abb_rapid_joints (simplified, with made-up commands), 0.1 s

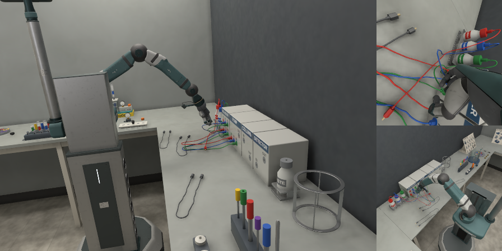R joints 90 50 87 16 -71, 31 -638 112, -57 -19 -80, 75 -51 -42, 15, tips 17 26 107, 18 68 108, 6 44 74. Torso joints 690. Base. Camera -1425 -339 588, 95 -11 -30, -14 -99 -8
MoveAbsJ [90.1,49.7,86.8,16.3,-71.3], v10, fine, tool0;
g_MoveTo 14.7;
Set_thumb [17.2,26.1,106.7];
Set_index [17.5,67.9,107.9];
Set_middle [6.0,43.7,74.0];
Set_torso [689.9];
Set_base [0.0,0.0,0.0];

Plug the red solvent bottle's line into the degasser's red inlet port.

MoveAbsJ [91.7,50.0,88.0,14.0,-62.9], v100, fine, tool0;
Set_thumb [17.3,25.9,106.7];
Set_index [17.6,68.0,107.9];
Set_middle [5.7,43.9,73.9];
